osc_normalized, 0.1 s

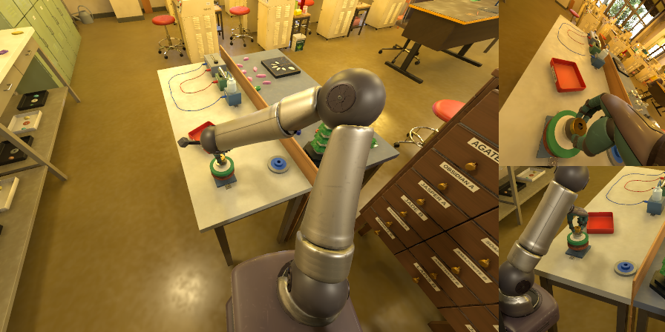R 542 187 132, 0 0 -100, 99 -13 0, 28, tips 15 25 124, 23 68 126, 6 67 126, -10 41 58, -21 40 53. Camera 17 144 733, 61 -8 -79, -13 -99 0

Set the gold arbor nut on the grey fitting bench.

[-0.002, -0.013, 0.059, 0.000, 0.000, 0.000, 0.73, 0.000, 0.000, 0.000, 0.000, 0.000, 0.000, 0.000, 0.000, 0.000, -0.006, 0.005, -0.009, -0.002, 0.005, -0.011]
